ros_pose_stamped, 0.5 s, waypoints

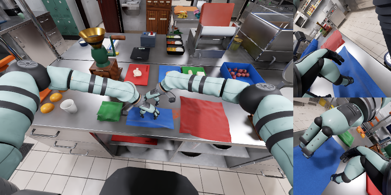R 494 26 911, 0 0 -100, -2 100 0, 49, tips 13 8 104, 18 70 105, 3 70 105. L 410 30 912, 0 0 -100, -2 100 0, 50, tips 13 -8 104, 18 -71 105, 3 -70 105. Base. Head 6 46. Camera 110 9 1426, 64 7 -76, 10 -100 -1
right_pose: {position: {x: 0.4939, y: 0.0261, z: 0.9110}, orientation: {x: 0.008, y: -1.000, z: 0.000, w: 0.001}}
right_gripper: {position: 0.0495}
right_thumb: {thumb_x: 0.0128, thumb_y: 0.0084, thumb_z: 0.1043}
right_index: {index_x: 0.0180, index_y: 0.0705, index_z: 0.1050}
right_middle: {middle_x: 0.0033, middle_y: 0.0703, middle_z: 0.1051}
left_pose: {position: {x: 0.4095, y: 0.0295, z: 0.9115}, orientation: {x: -0.008, y: 1.000, z: -0.002, w: 0.001}}
left_gripper: {position: 0.0496}
left_thumb: {thumb_x: 0.0126, thumb_y: -0.0083, thumb_z: 0.1044}
left_index: {index_x: 0.0177, index_y: -0.0705, index_z: 0.1053}
left_middle: {middle_x: 0.0032, middle_y: -0.0704, middle_z: 0.1055}
base: {forward: 0.0000, left: 0.0000, turn_left: 0.000}
head: {pan: 0.098, tilt: 0.799}

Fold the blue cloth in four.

right_pose: {position: {x: 0.4824, y: 0.0280, z: 0.8745}, orientation: {x: 0.005, y: -1.000, z: -0.007, w: 0.001}}
right_gripper: {position: 0.0493}
right_thumb: {thumb_x: 0.0129, thumb_y: 0.0081, thumb_z: 0.1043}
right_index: {index_x: 0.0180, index_y: 0.0707, index_z: 0.1050}
right_middle: {middle_x: 0.0033, middle_y: 0.0703, middle_z: 0.1050}
left_pose: {position: {x: 0.3964, y: 0.0249, z: 0.8747}, orientation: {x: -0.008, y: 1.000, z: -0.007, w: -0.003}}
left_gripper: {position: 0.0494}
left_thumb: {thumb_x: 0.0127, thumb_y: -0.0081, thumb_z: 0.1044}
left_index: {index_x: 0.0177, index_y: -0.0707, index_z: 0.1053}
left_middle: {middle_x: 0.0032, middle_y: -0.0706, middle_z: 0.1055}
base: {forward: 0.0000, left: 0.0001, turn_left: 0.000}
head: {pan: 0.100, tilt: 0.799}
